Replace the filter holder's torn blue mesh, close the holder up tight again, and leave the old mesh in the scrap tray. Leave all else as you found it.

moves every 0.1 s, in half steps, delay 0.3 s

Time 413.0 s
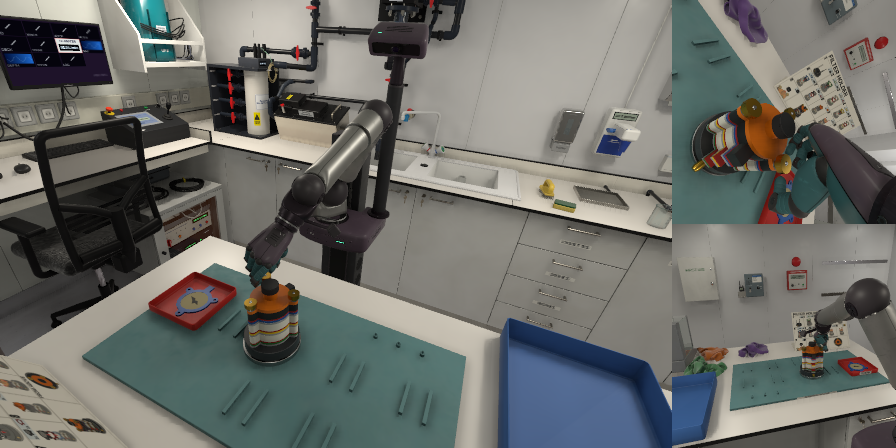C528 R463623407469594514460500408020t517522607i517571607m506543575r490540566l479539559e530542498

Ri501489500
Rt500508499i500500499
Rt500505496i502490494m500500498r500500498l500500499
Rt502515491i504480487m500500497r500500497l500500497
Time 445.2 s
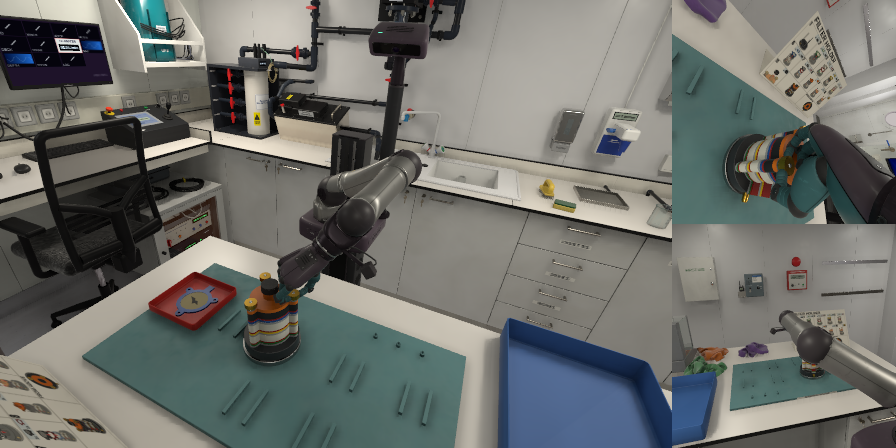C528 R483624393479594528420500440008t518531606i518563608m506545563r490543556l478542551e552571478

Rt501511495i502488494
Rt500500499i500499500
Rt500498500i500502500
Rt499496500i499503499
Rt498492499i499507499m500499503r500499502l500499501
Rt498492500i499507499m500499506r500496504l501498505
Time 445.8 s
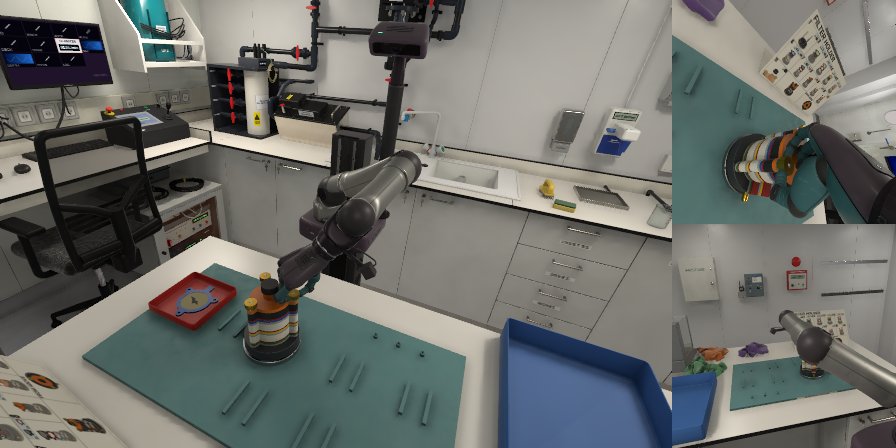C528 R483623393479594528420500441010t519530606i518565609m506545563r490543556l478542551e552572477

Rt498495500r500499505l500499504
Rt499499500i499501500m500500506r500499503l501498504
Ri500499500m500500505r500501504l500499504
Rt500501500m500499505l501499504
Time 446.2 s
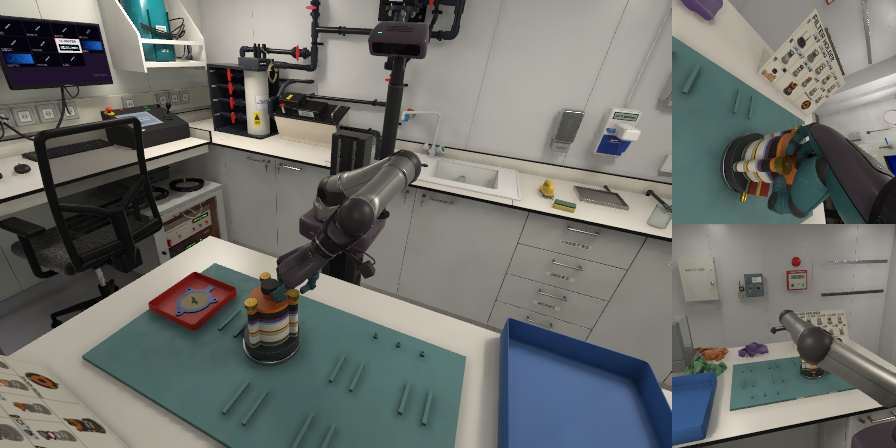C528 R482623393479594528419500441022t517522606i517572607m506544567r490541559l478540553e552572477

Rr500501503
Rr500500502
Rl500500501
Rr500499501
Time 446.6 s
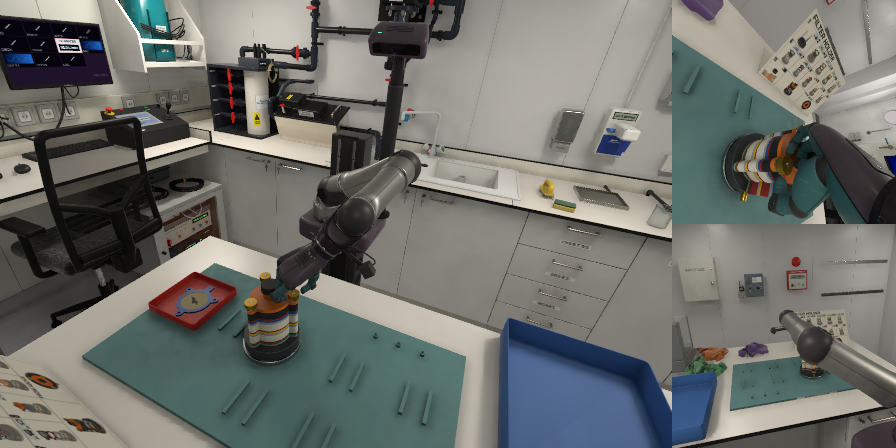C528 R482623393479594528419500441021t517522606i517572607m506544573r490541563l479539558e552572477

R499498503499490498500r500499501
R499498503499472498500
R501498502499446498500
R501498504498422501500r500500501
R500498504498404501500
R500500504498396501500
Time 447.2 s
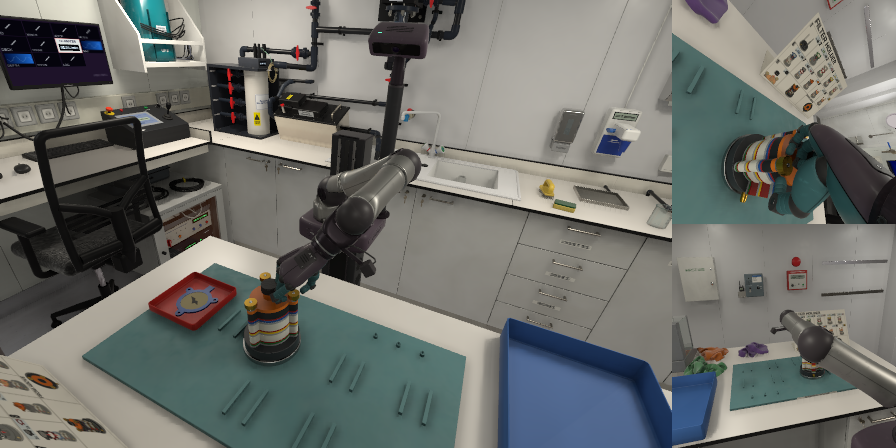C528 R482623393478594527423500437020t517522606i517572607m506543574r490540565l479539559e552570479

R499500503500394500500
R499500503498396501500e343396555
R499496503497398499500
R499492503497400499500
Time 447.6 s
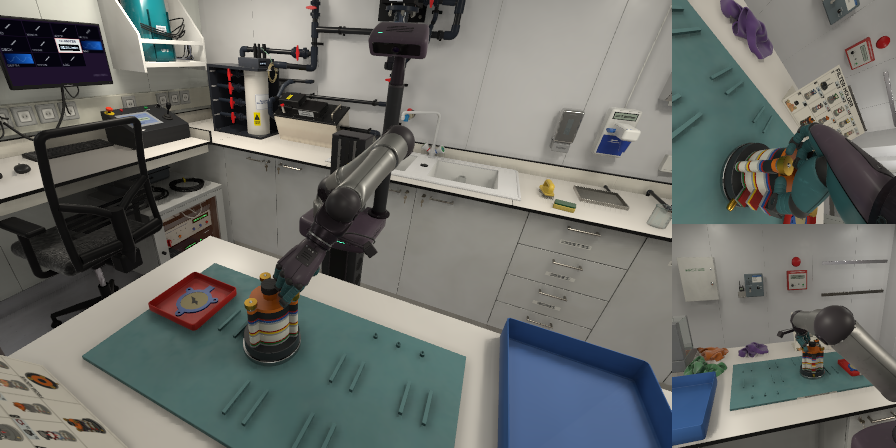C528 R482623392469594514461501408020t517522606i517572607m506543574r490540566l479539560e544554489

R499488503496406500500t500501500i500499500e353462523
R499488503496416500500e386482511
R499490503495430498500
R498492501497454497500
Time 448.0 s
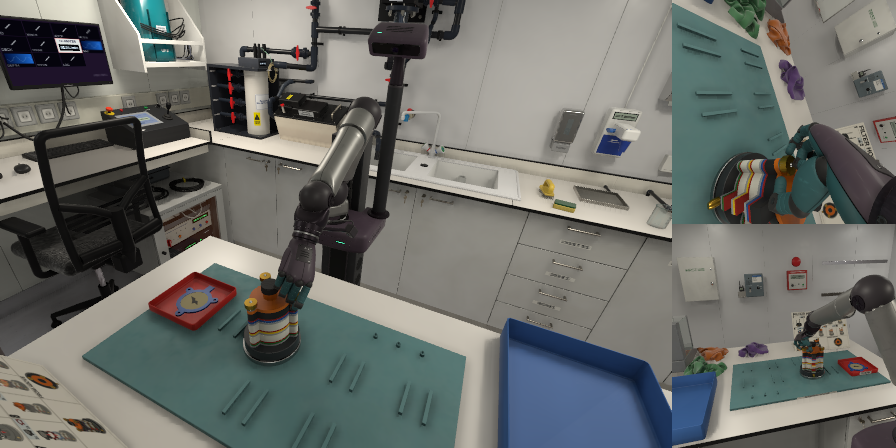C528 R482625392466594496518502402020t517522606i517572607m506543574r490540566l479539560e518539497

hold
hold
hold
hold
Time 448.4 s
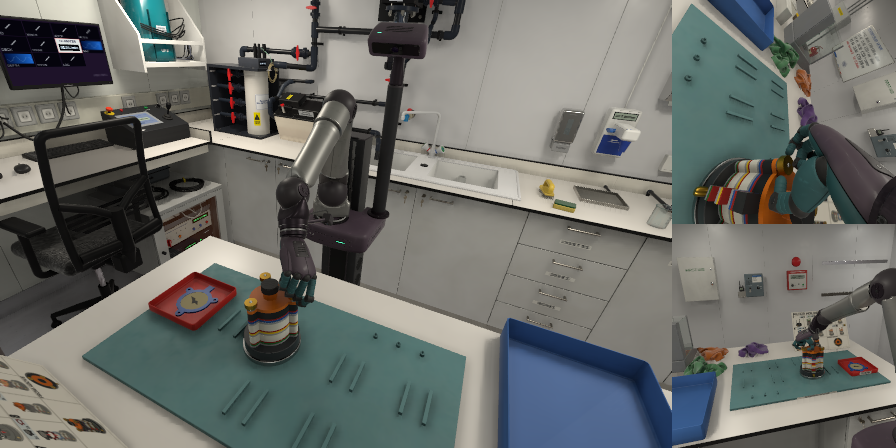C528 R482623391471594481556501417019t517523606i517571607m506543574r490540566l479539560e503537499

hold
hold
Rt501506500i501493500
Rt501511500i501488500
Rt501511500
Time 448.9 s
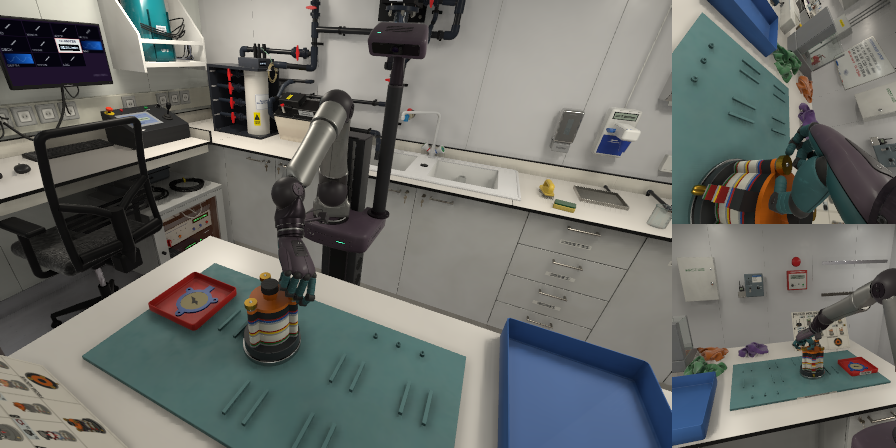C528 R482623391472594480559500419019t517523606i517571607m506543574r490540566l479539560e502537498

Rt500504500i500500499
Rt501507496i502490494m500500499r500500498l500500499
Rt502516490i504482488m500500497r500500497l501500497
R499500503500504500500t502515492i504482490
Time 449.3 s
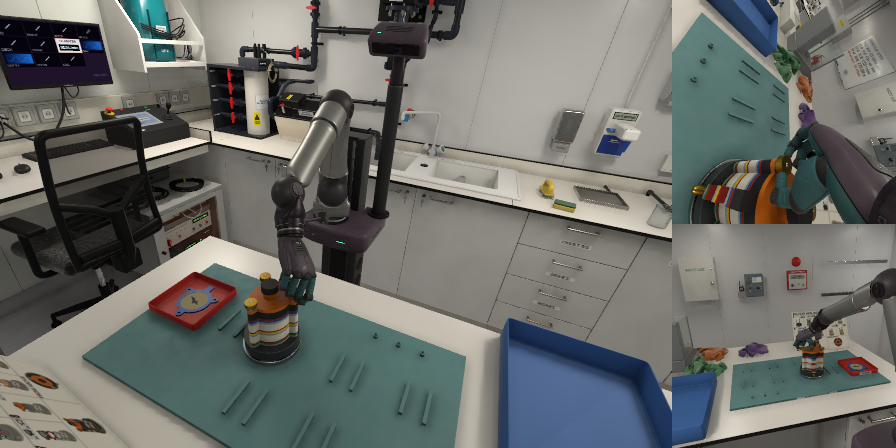C528 R482623391472594480559500419011t517528607i517565609m506543574r490540566l479539560e502537498

R500498504500518500500t502516493i504483492m500500497r500500497l501501497
R500498506500532500500m500500497r500500497l501501497
R502498506500542500500t503519491i496482491m500500497
R502498506500548500500t505522488i493483490m500500497r500500497l500500498
